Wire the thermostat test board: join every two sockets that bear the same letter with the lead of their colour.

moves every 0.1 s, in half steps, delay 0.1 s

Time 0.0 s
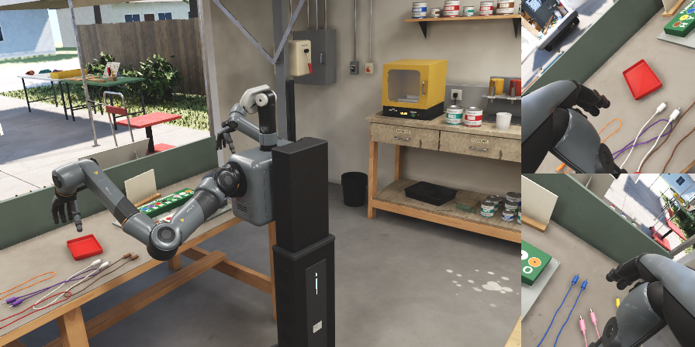C520 R448659795500600500436500577096t517487622i529606624m506607625r482607621e536664758 L333660598500600499565499424096t517513622i529394624m506393625r482393621e418660556

hold
Rm500498500
Rm500481499r501490501
Rm500456486r504458495
Ri500499500m500444464r505437468
Rm500458457r504448448
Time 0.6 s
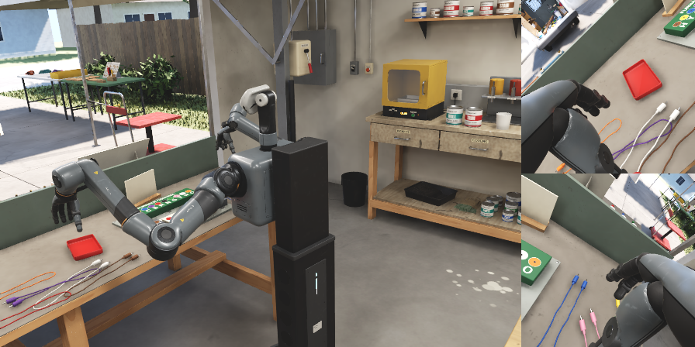C520 R448659795500600500436500577086t517487622i529606624m506574618r485579620e536664758 L333660598500600499565499424096t517513622i529394624m506393625r482393621e418660556

Rm500481468r501476454
Rr500496476
Rm500498494r500500492
Rm500500496
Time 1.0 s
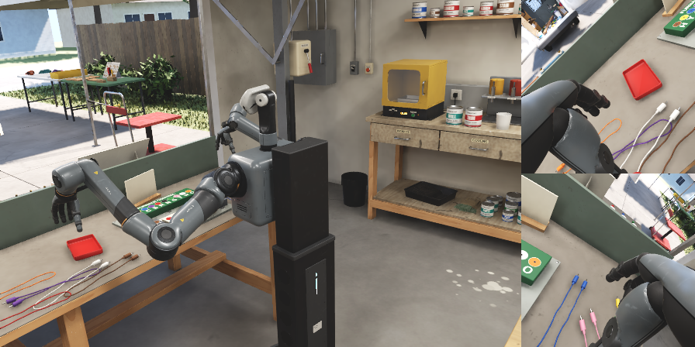C520 R448659795500600500436500577071t517487622i529605624m506544579r487540569e536664758 L333660598500600499565499424096t517513622i529394624m506393625r482393621e418660556

R500496500 L500496500
R500484500e500484500 L500484500e500484500
R500468500e500468500 L500468500e500468500
R502454500e500456500 L502454500e500458500
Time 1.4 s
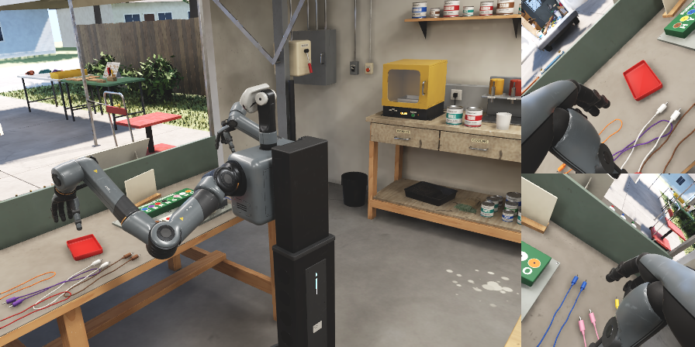C520 R448657795500600500436500577071t517487622i529605624m506544575r487540567e536663758 L333658598500600499565499424096t517513622i529394624m506393625r482393621e417658556

R502446500e496452502 L502446500e496452500
R500450500e498454502 L500450500e498454500
R500460500e500460500 L500460500e500460500
R500464500e502462498 L500464500e502462500
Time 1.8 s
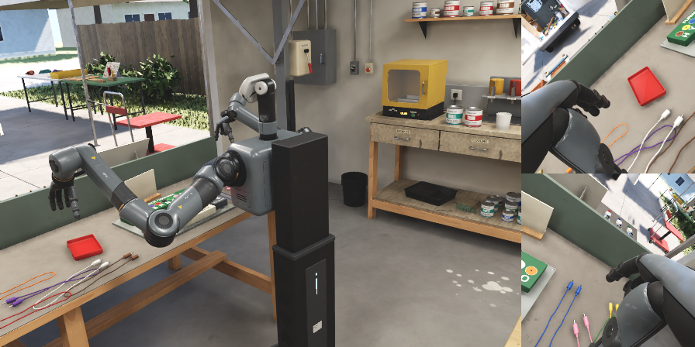C520 R448646795500600500436500577071t517487622i529605624m506544575r487540567e535653759 L333647598500600499565499424096t517513622i529394624m506393625r482393621e417649556

R500458500e500458500 L500458500e500458500
R500458500e500458500 L500456500e500458500
R502458500e500458500 L500458500e500458500
R500462500e502460498 L500462500e502460500
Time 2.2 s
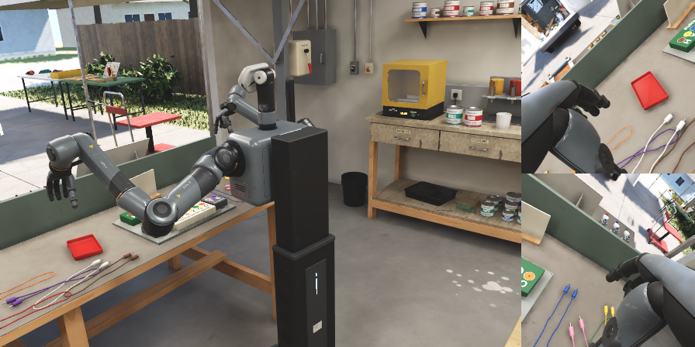C520 R448637795500600500436500577071t517487622i529605624m506544575r487540567e535644759 L333638598500600499565499424096t517513622i529394624m506393625r482393621e417640556

R500472500e504466498 L500472500e506466498
Re504482498
hold
hold
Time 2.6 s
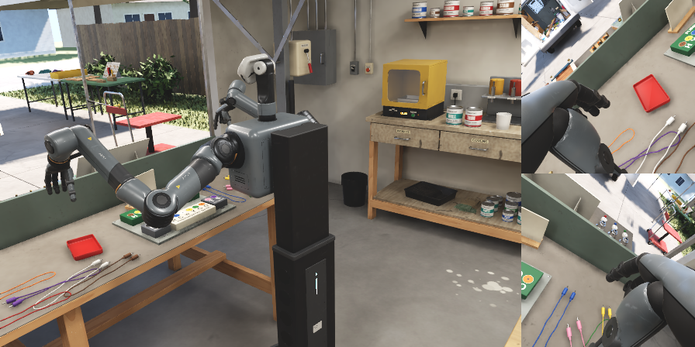C520 R448633795500600500436500577071t517487622i529605624m506544575r487540567e536637758 L333634598500600499565499424096t517513622i529394623m506393625r482393621e418633556

L500498500
hold
hold
B500500503
R500498500 B501500508
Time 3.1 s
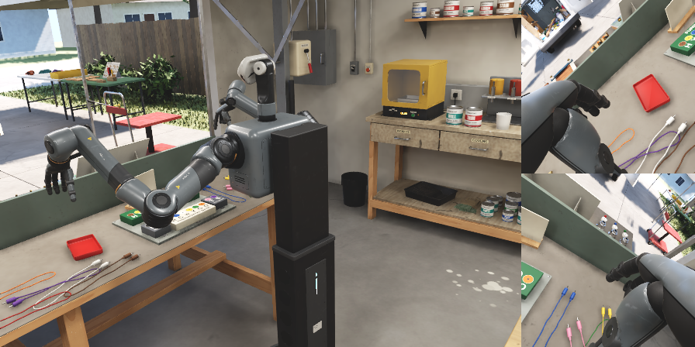C520 R448633795500600500436500577071t517487622i529605624m506544575r487540567e536637758 L333634598500600499565499424096t517513622i529394623m506393625r482393621e418633556

B502500516
B503500523
R496500498 L500500498 B503500529
L500500496 B504500534
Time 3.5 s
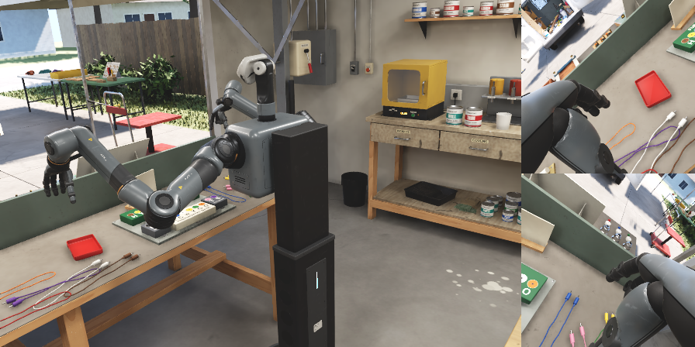C520 R442633793499600500433500574071t517487622i529605624m506544575r487540567e531637760 L334634592500600499568499427096t517513622i529394623m506393625r482393621e420633553

B505500540
B505500546
B506500552
L500500498 B507500556
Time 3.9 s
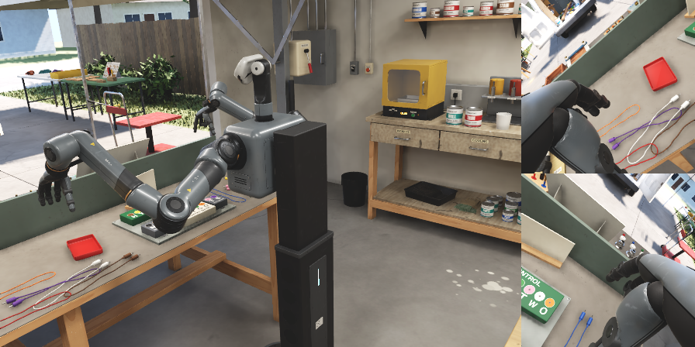C520 R423633786500600499425500566071t517487622i529605624m506544575r487540567e515637763 L340634573500600499576499435096t517513622i529394623m506393625r482393621e430633545

R498498498 B507500561
B507501565
B508501570
B509501574
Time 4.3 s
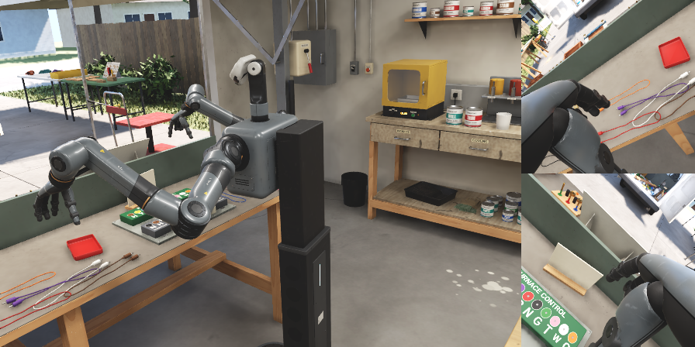C520 R395633770500600499414500551071t517487622i529605624m506544575r487540567e490637764 L352634546500600499586499449096t517513622i529394623m506393625r482393621e446633534

B509501577
B509501580
R500500498 L502500498 B510501582
B510501584
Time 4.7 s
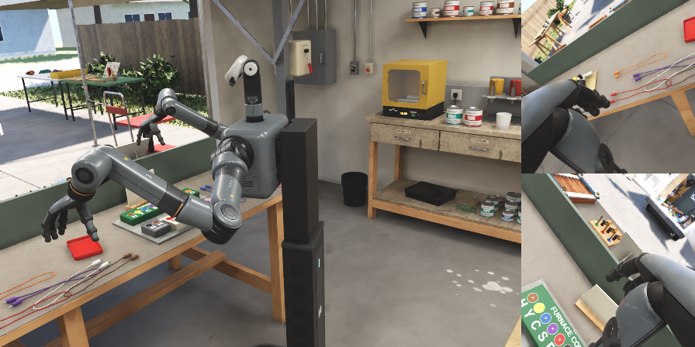C520 R366633744500600499405500531071t517487622i529605624m506544575r487540567e460637760 L374634516501600499595499470096t517513622i529394623m506393625r482393621e468633526

B510501585
B510501586
B510501586
B510501587
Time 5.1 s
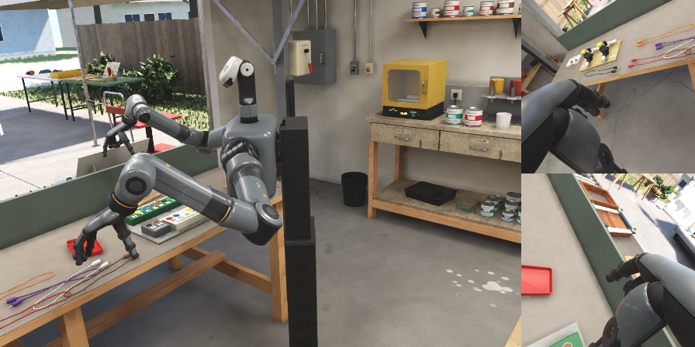C520 R341633708500600499400500506071t517487622i529605624m506544575r487540567e427637746 L406634489501600500600499495096t517513622i529394623m506393625r482393621e494633522

B510501586
B510501585
B510501583
B509501581
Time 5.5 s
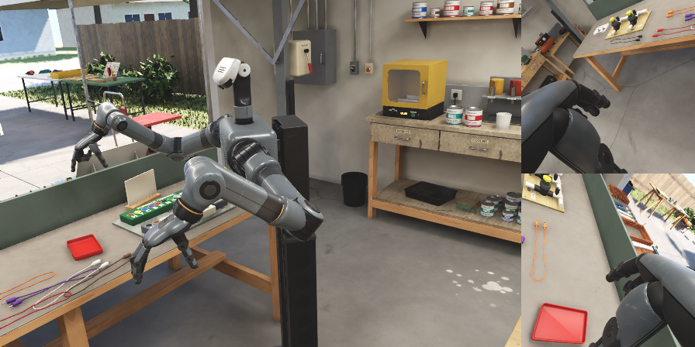C520 R325633665500600499402500480071t517487622i529605624m506544575r487540567e399637725 L444634471501600500598499521096t517513622i529394623m506393625r482393621e521633526

B509501578
B509501575
B509501571
B508501567
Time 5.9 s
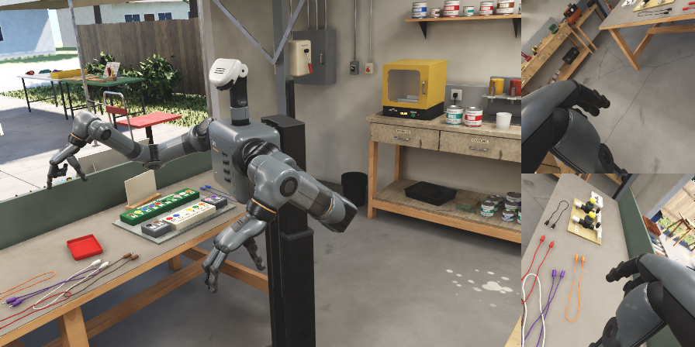C520 R321633625500600500409500458071t517487622i529605624m506544575r487540567e379637700 L482634463501600500590499543096t517513622i529394623m506393625r482393621e544633535

B507501563
L498498502 B507501559
B506501555
R500500502 B505501549
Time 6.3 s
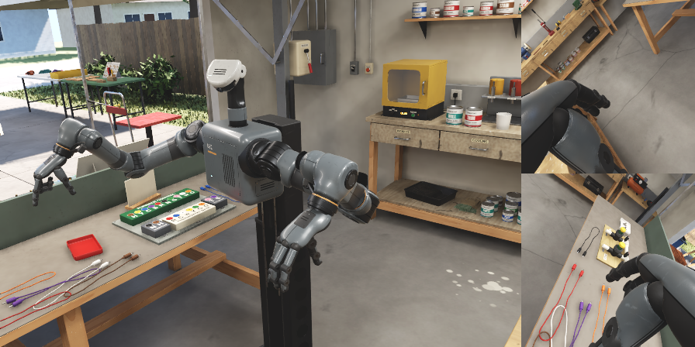C520 R325633591500600500419500441071t517487622i529605624m506544575r487540567e367637676 L514634464501600500580499560096t517513622i529394623m506393625r482393621e561633546

B505501543
R500498504 B505501537
L498500500 B504501532
R498500502 B502501526
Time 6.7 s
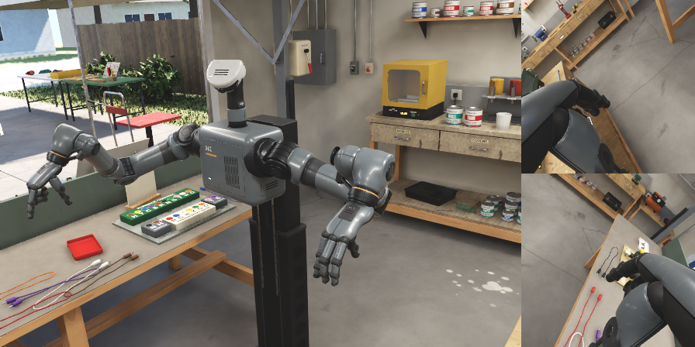C520 R331632569500600500428500431071t517487622i529605624m506544575r487540567e362637659 L536634468501600500571499570096t517513622i529394623m506393625r482393621e572633556

B502501519
L500498502 B501501513
R498500504 L498498500 B501501507
hold
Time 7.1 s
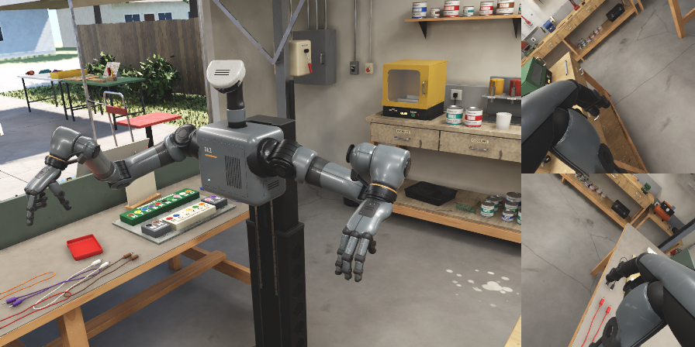C520 R335632559500600500432500426071t517487622i529605624m506544575r487540567e360637651 L545634471501600500567499574096t517513622i529394623m506393625r482393621e576633560

hold
hold
L500500502
hold
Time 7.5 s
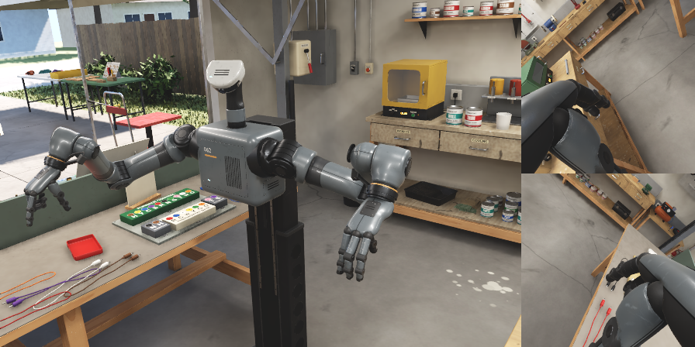C520 R335633559500600500433500426071t517487622i529605624m506544575r487540567e360637650 L546633471501600500567499575096t517513622i529394623m506393625r482393621e576633560

hold
hold
R498474502t500503501i499492501 B500500500
R498452512500500502500t500508502i499486502
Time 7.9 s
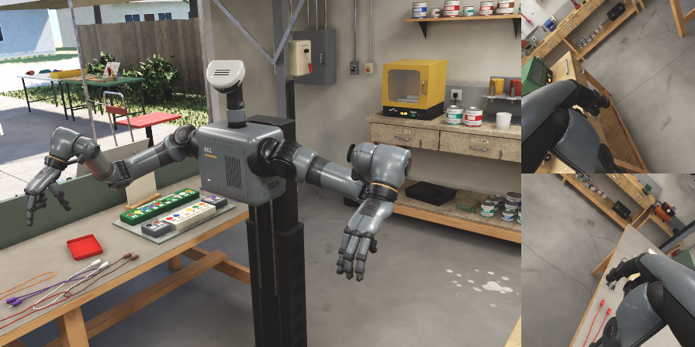C520 R335632559501600500433500426071t517487622i529605624m506544575r487540567e360637650 L546634471501600500567499575096t517513622i529394623m506393625r482393621e576633561

R490470548500504508500t500512502i499484501
R483506587502506514500t500511501i499487500
R476538609503508516500t500511500i499489500
R474554613503508516500t500509500i499488500
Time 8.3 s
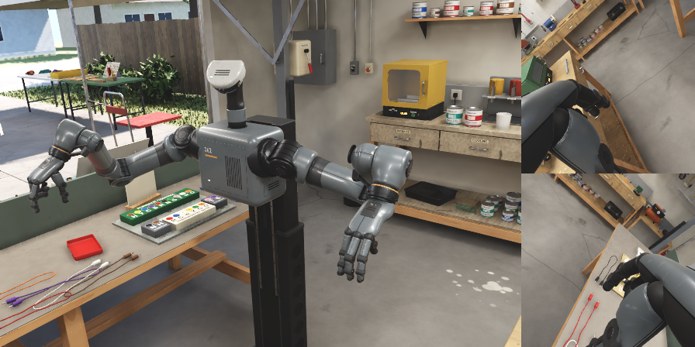C520 R332629571493600500431495428049t517500624i527586625m506544575r487540567e359637657 L546634471501600501567499575096t517513622i529394623m506393625r482393621e576633561

R476562611503506516500t500510500i499488500
R478562607505506516500t500510500i499488500
R478560605507508516500t500509500i499488500
R478562607507508516500t500508500i500495500
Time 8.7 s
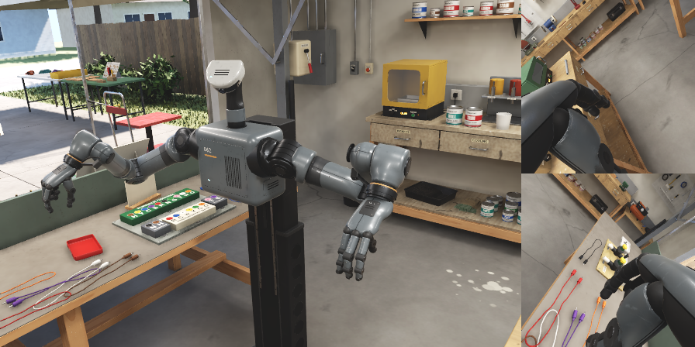C520 R327642595481598503428488432030t517512624i526572625m506544575r487540567e366645682 L545633471501600500567499575096t517513622i529394623m506393625r482393621e576633560

R476564609507508516500t500508500i500494500
R476564609507508516500t500509500
R476564607510508514500t500511500
R476564607510508514500t500510498i499490497m500500499r500500499
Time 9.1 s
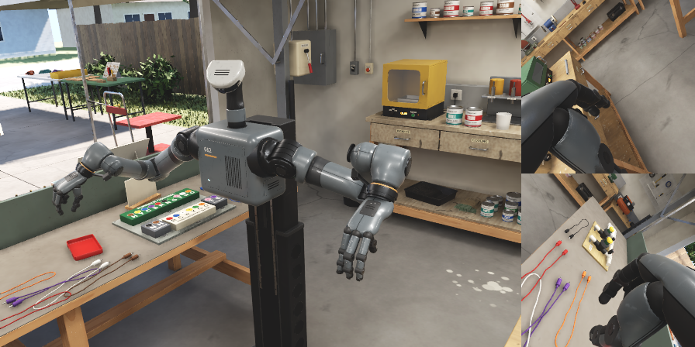C520 R321655619469595509426482435016t517521624i525565625m506544575r487540567e382651704 L546633471501600500567499575096t517513622i529394623m506393625r482393621e576633561

R476564607512508514500t500502500i500500499
R476564607512508514500t500503499i500499499
R474562607512508514500t500500501i501505501
R474564607512508512500t500501500r500500501
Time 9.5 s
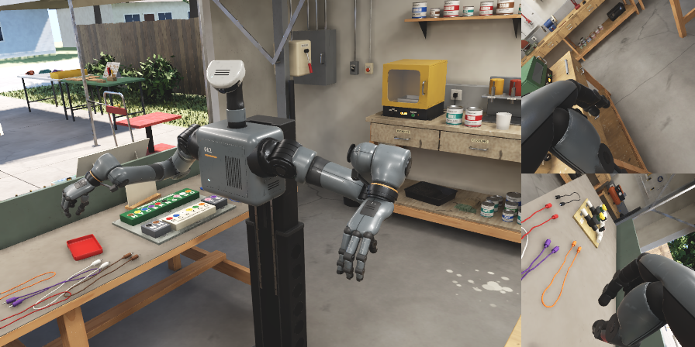C520 R315668642460590519424479438009t517528623i525562624m506544575r487540566e402654717 L546634471501600500567499575096t517513622i529394623m506393625r482393621e576633561

R474564605512506512500i500502501
R474564607514506512500
R476562607514508512500
R476562605514508512500
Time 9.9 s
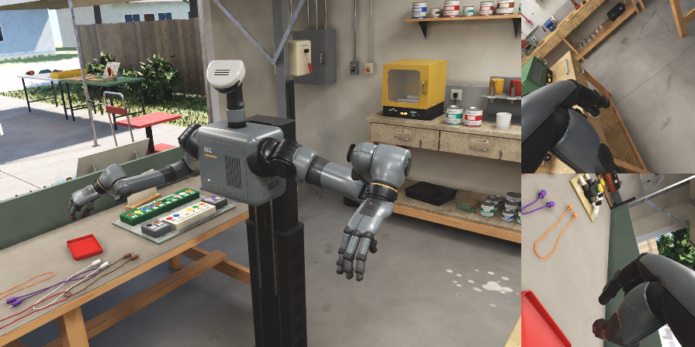C520 R310681666453584529423478440009t517528624i525564625m506544574r487540567e418654722 L546634471501600500567499575096t517513622i529394623m506393625r482393621e576633561

R474562605516508511500
R474562605516508509500
R477554591512506508500
R481546575510506508500
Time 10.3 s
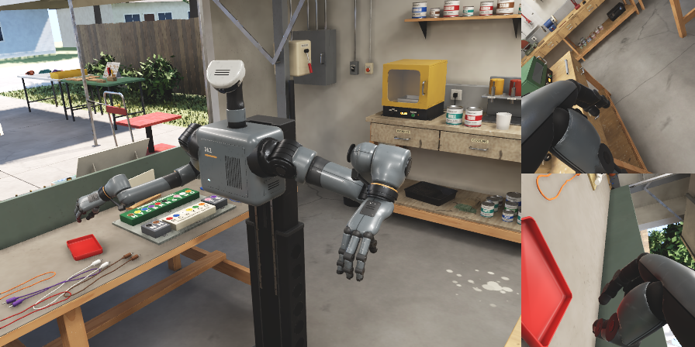C520 R304694689450576540421479442009t517528624i525564625m506544574r487540567e427657722 L546634471501600500567499575096t517513622i529394623m506393625r482393621e576633561

R486534558510504506500
R491524540508504502500
R495512522
hold
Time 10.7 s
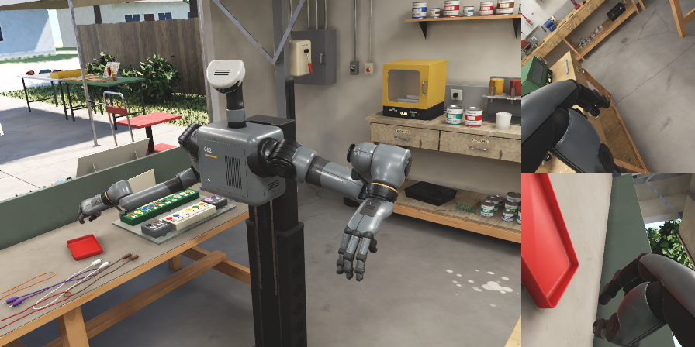C520 R302701701449572546420480443009t517528624i525564625m506544574r487540567e429660719 L546634471501600500567499575096t517513622i529394623m506393625r482393621e576633561

hold
hold
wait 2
B497500500
B490500500
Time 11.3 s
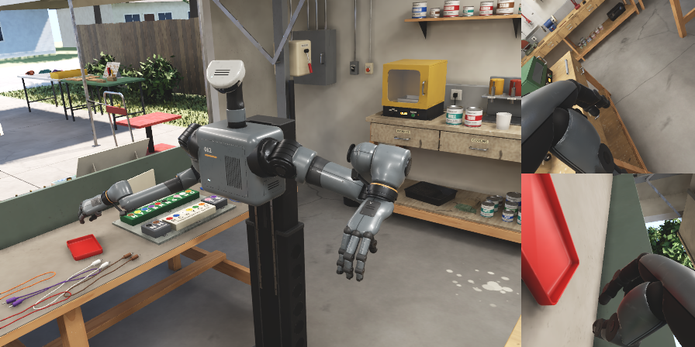C520 R302701701449572547420480443009t517528624i525564625m506544574r487540567e429660719 L546634471501600500567499575096t517513622i529394623m506393625r482393621e576633561

B483500500
B476500501
B469500503
B463500503
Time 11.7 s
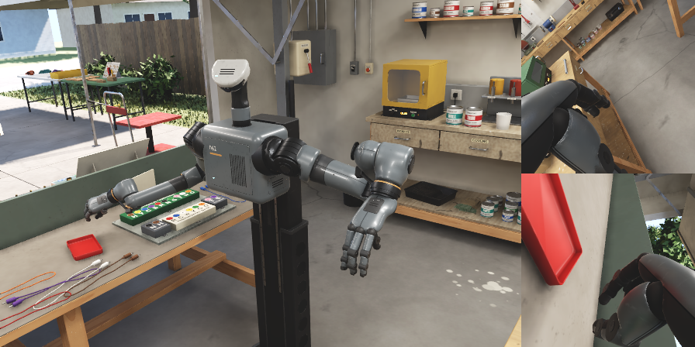C520 R307701708449572547420480444009t517528624i525564625m506544574r487540567e434660724 L550634476501600500567499574096t517513622i529394623m506393625r482393621e580633565

B457500503
B451499503
B446499502
B442499501
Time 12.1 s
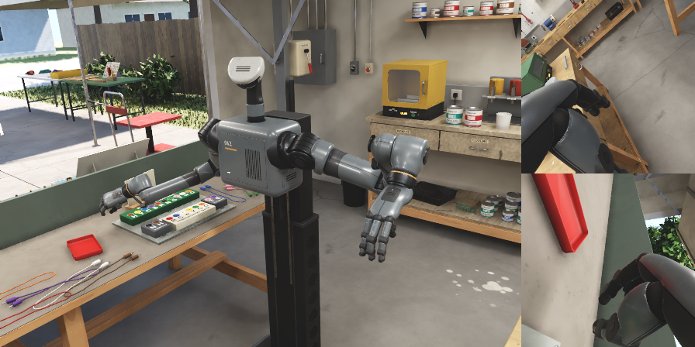C520 R320701721449572547420480443009t517528624i525564625m506544574r487540567e446660737 L564634491501600500567499575096t517513622i529394623m506393625r482393621e593633579

B438500499
B434500499
B431500499
B429500499
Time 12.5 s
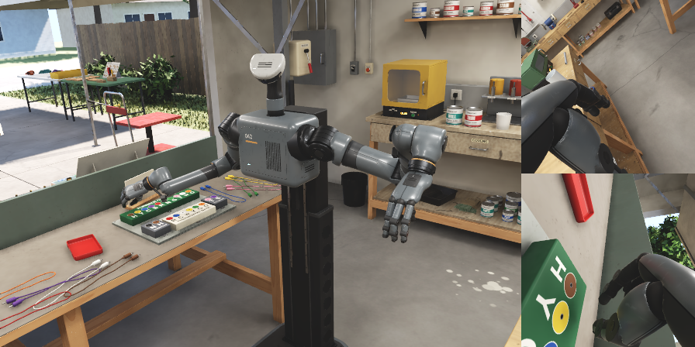C520 R338701742449572547420480443009t517528624i525564625m506544574r487540567e463660757 L582634511501600500567499574096t517513622i529394623m506393625r482393621e610633598

B428500499
B427500499
B427500500
B427500500
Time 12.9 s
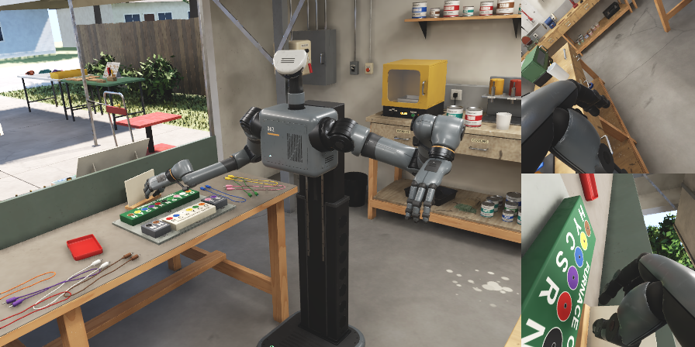C520 R360701765449572547420480444009t517528624i525564625m506544574r487540567e484660780 L603634535501600500567499574096t517513622i529394623m506393625r482393621e631633621

B429500500
B431500500
B433500500
B436500499
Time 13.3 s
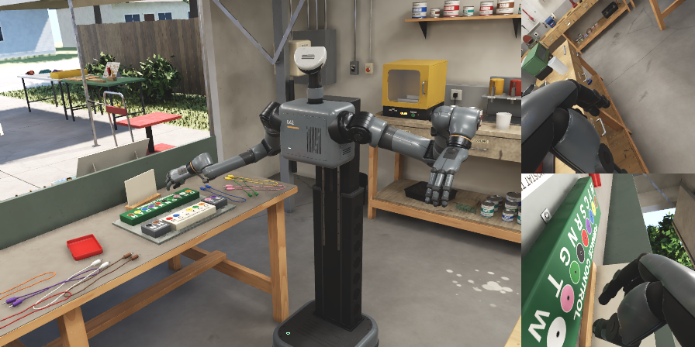C520 R380701788449572547420480444009t517528624i525564625m506544574r487540567e505660803 L623633557501600500567499574096t517513622i529394623m506393625r482393621e652633644

B441500499
B445500499
B450500500
B455500500
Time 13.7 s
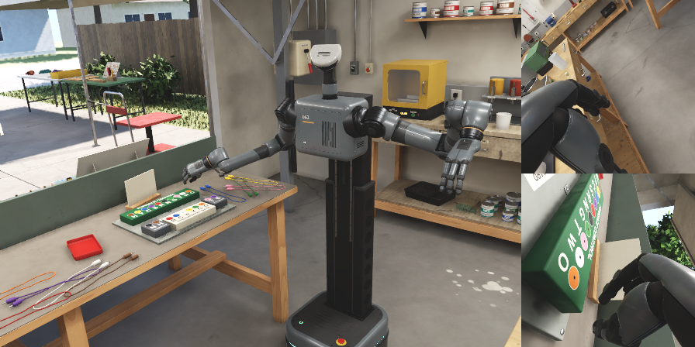C520 R397701807449572547420480444009t517528624i525564625m506544574r487540567e523660822 L640633576501600500567499574096t517513622i529394623m506393625r482393621e669633663

B461500500
B467500500
B474500500
B481500500
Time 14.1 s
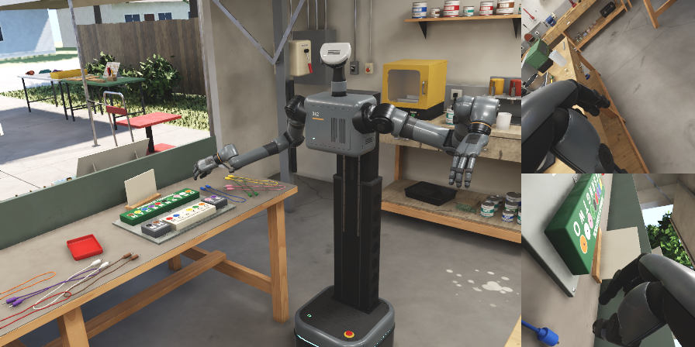C520 R408701819449572547420479444009t517528624i525564625m506544574r487540567e534660835 L651633588501600500567500574096t517513622i529394623m506393625r482393621e681633676

R496502498500500500500 B488500500
hold
hold
R498500496
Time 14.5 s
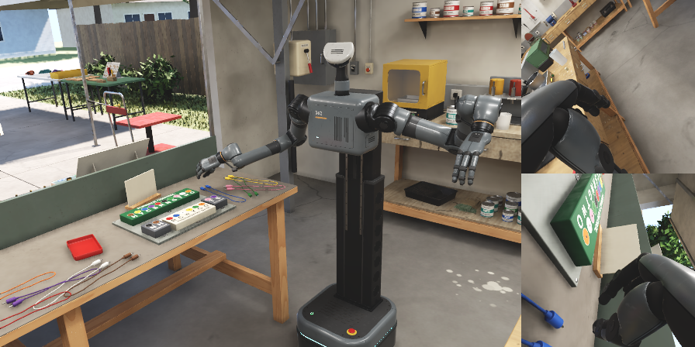C520 R411701822449572546420479444009t517528624i525564625m506544574r487540567e538660839 L654633591501600500567500574096t517513622i529394623m506393625r482393621e685633680

hold
hold
hold
hold
